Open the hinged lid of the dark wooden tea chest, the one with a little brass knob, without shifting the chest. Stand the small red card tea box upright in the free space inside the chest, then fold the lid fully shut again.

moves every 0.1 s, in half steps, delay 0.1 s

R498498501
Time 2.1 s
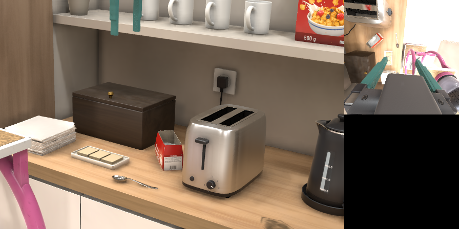C517 R470548584500600500447500415080e383467546

R497504505499496498500
R496510509499488496500
R492518517496478493500
R491526521495470491500
R490530525497466490500
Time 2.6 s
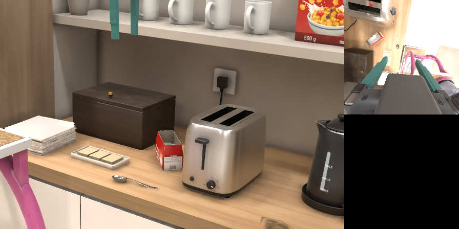C517 R469552587504600498458500409080e382466547

R492532525497464488500
R491532529497464488500
R489532530497464488500
R489534530499464488500
R490534532500466485500
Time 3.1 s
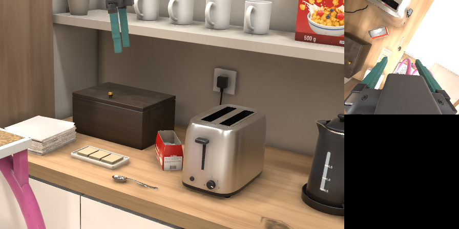C517 R467561594515599499491500400080e380466547

R490534532500466485500
R489534534501464487500
R489536536503466487500
R490538538503466487500
R486538541504466484500
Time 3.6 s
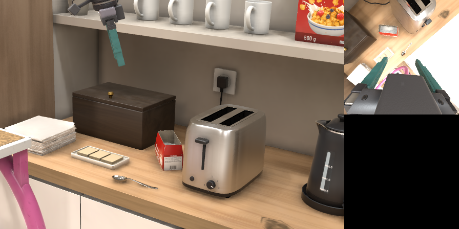C517 R465571603526596507523501403080e378466548

R485540543506466484500
R483540546507466486500
R484542548507466486500
R482544555510468483500
R481548559512468482500
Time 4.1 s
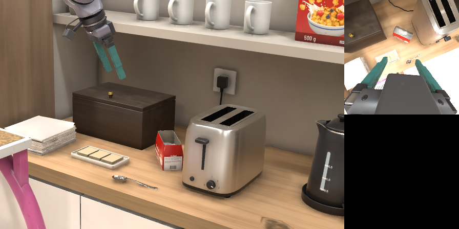C517 R461583616535591522553500415080e380466550

R478552564514470484500
R478554570516470483500
R473556578518472481500
R471558583519476480500
R470560587520478482500
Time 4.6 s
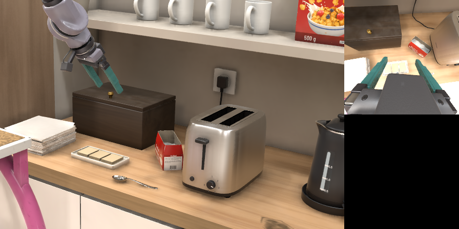C517 R454599635540580545575500433080e386471561

R472560586522482482500
R471558585522486482500
R471554583522488484500
R472550580522490484500
R473548576521492486500
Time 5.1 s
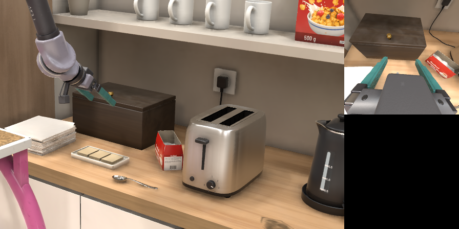C517 R447615658543562565584500445080e391484587

R476540565518494489500
R484528548514496490500
R489516528509498494500
hold
hold
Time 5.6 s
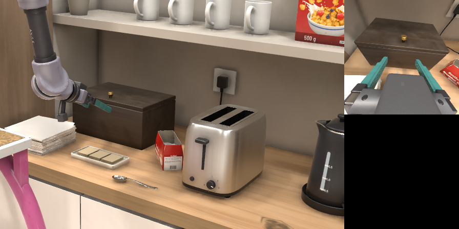C517 R442624671545550574586500449080e395499602

R498498499
hold
R503500510
R513504524
R517506531
R514504529
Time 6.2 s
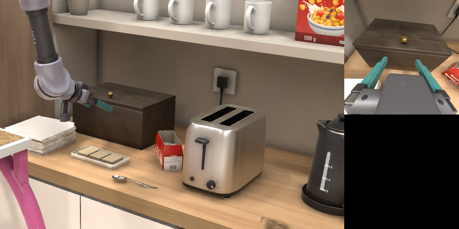C517 R444624675545550574586500449080e395500603

R510502522
R509500516
R505498511
hold
hold
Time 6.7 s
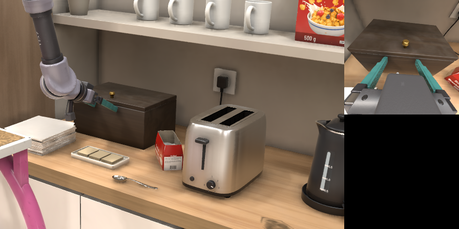C517 R446625679545550574586500448080e396502605

R501496502
R501494502
R501492502
R501490502
R501488504
R501480504505500496500
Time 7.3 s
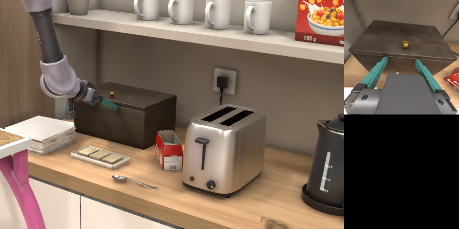C517 R446624679545550574586500448080e396502605

R501470504511500493500
R501460504518500489500
R504452507523500485500
R508448512526500482500
R508446514530500481500e512516507
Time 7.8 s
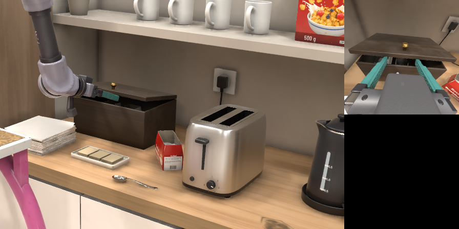C517 R447615681549535580586500448080e396501603

R509446516532500481500
R510446520530500481500
R513444524526500482500
R516442529521500486500
R520436536512500492500
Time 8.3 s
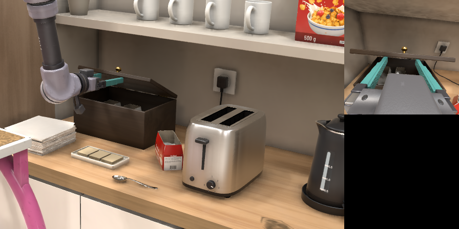C517 R451600687552505585586500448080e401505605

R526432543e479476493
R530436548e476476494
R531444554e483486498
R535460559e494504508
R540476564e501520518
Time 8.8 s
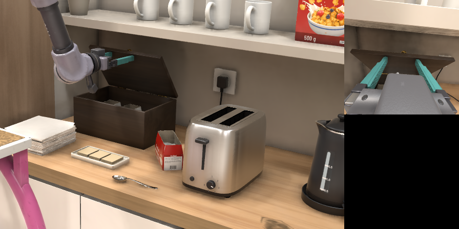C517 R459584700552500586586500448080e397501603

R541492568
R539500568
R535502561
R530500550
R523498537
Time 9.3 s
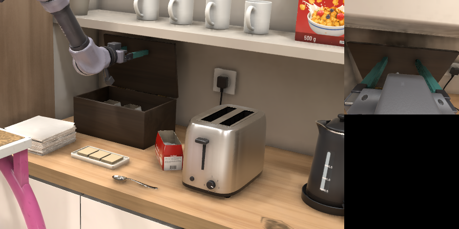C517 R470583718552500586586500448080e399510609

R515498525
R506498513
hold
hold
hold
hold
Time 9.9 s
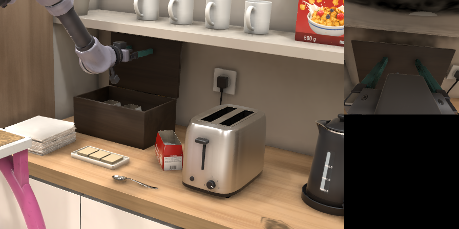C517 R473583723552500586586500448080e400514612

hold
R497494497
hold
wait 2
R492504477495500504500
R487508454488498508500
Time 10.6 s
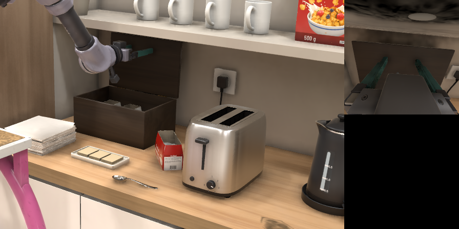C517 R472583723552500586586500448080e400514612

R483512430480496512500e488444464
R481518414475496513500
R478520404471496516500
R483522399471494516500
R489526399471492516500
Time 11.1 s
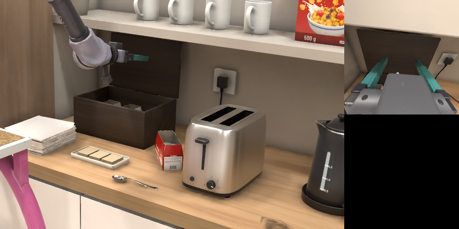C517 R469587703548522585587500451080e398499601

R498530401469490517500
R509532404469488515500e524470435
R522534407470486512500e537480436
R532536413472484512500e552494432
R541538416472482512500e564506429
